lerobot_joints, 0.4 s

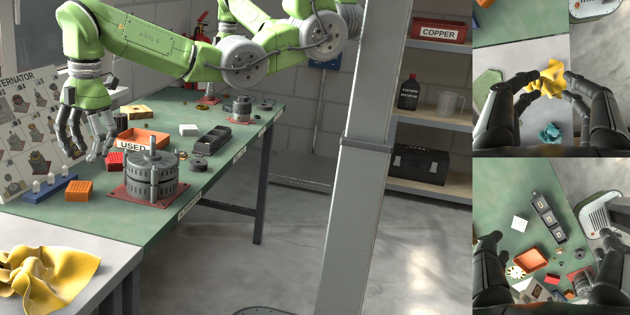R joints 33 -28 85 54 125 142 -59, 401 -400 239, 0 1 -100, -87 49 0, 126, tips 19 -83 141, 18 82 142, -18 83 142, -18 -83 141. L joints 36 -27 84 53 56 -142 10, 394 419 240, 0 0 -100, -99 16 0, 35, tips 19 26 146, 18 -26 147, -18 -26 146, -18 26 147. Torso joints 787. Base. Camera -161 1242 614, 27 -89 -36, -95 -32 8
{"right_j1.pos": 32.8, "right_j2.pos": -28.4, "right_j3.pos": 84.5, "right_j4.pos": 53.8, "right_j5.pos": 125.3, "right_j6.pos": 142.1, "right_j7.pos": -59.0, "right_grip.pos": 100, "right_thumb_x.pos": 18.8, "right_thumb_y.pos": -82.6, "right_thumb_z.pos": 140.9, "right_index_x.pos": 18.4, "right_index_y.pos": 82.5, "right_index_z.pos": 141.6, "right_middle_x.pos": -18.4, "right_middle_y.pos": 82.7, "right_middle_z.pos": 141.5, "right_ring_x.pos": -18.4, "right_ring_y.pos": -82.7, "right_ring_z.pos": 140.9, "left_j1.pos": 35.5, "left_j2.pos": -27.4, "left_j3.pos": 84.0, "left_j4.pos": 53.4, "left_j5.pos": 55.6, "left_j6.pos": -141.8, "left_j7.pos": 10.4, "left_grip.pos": 28, "left_thumb_x.pos": 18.6, "left_thumb_y.pos": 25.6, "left_thumb_z.pos": 146.5, "left_index_x.pos": 18.4, "left_index_y.pos": -25.7, "left_index_z.pos": 146.5, "left_middle_x.pos": -18.4, "left_middle_y.pos": -25.8, "left_middle_z.pos": 146.4, "left_ring_x.pos": -18.4, "left_ring_y.pos": 25.9, "left_ring_z.pos": 146.8, "t1.pos": 787.1, "forward.pos": 0.0, "left.pos": 0.0, "turn_left.pos": 0.0}

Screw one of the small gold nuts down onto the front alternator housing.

{"right_j1.pos": 34.3, "right_j2.pos": -27.7, "right_j3.pos": 84.8, "right_j4.pos": 52.8, "right_j5.pos": 124.9, "right_j6.pos": 142.0, "right_j7.pos": -60.5, "right_grip.pos": 100, "right_thumb_x.pos": 18.8, "right_thumb_y.pos": -83.3, "right_thumb_z.pos": 140.5, "right_index_x.pos": 18.4, "right_index_y.pos": 82.5, "right_index_z.pos": 141.5, "right_middle_x.pos": -18.4, "right_middle_y.pos": 83.4, "right_middle_z.pos": 141.7, "right_ring_x.pos": -18.4, "right_ring_y.pos": -83.7, "right_ring_z.pos": 141.2, "left_j1.pos": 35.5, "left_j2.pos": -27.4, "left_j3.pos": 84.0, "left_j4.pos": 53.4, "left_j5.pos": 55.5, "left_j6.pos": -141.8, "left_j7.pos": 10.4, "left_grip.pos": 28, "left_thumb_x.pos": 18.6, "left_thumb_y.pos": 26.2, "left_thumb_z.pos": 146.5, "left_index_x.pos": 18.4, "left_index_y.pos": -26.3, "left_index_z.pos": 146.4, "left_middle_x.pos": -18.4, "left_middle_y.pos": -25.4, "left_middle_z.pos": 146.5, "left_ring_x.pos": -18.4, "left_ring_y.pos": 25.8, "left_ring_z.pos": 146.8, "t1.pos": 787.1, "forward.pos": 0.0, "left.pos": 0.0, "turn_left.pos": 0.0}
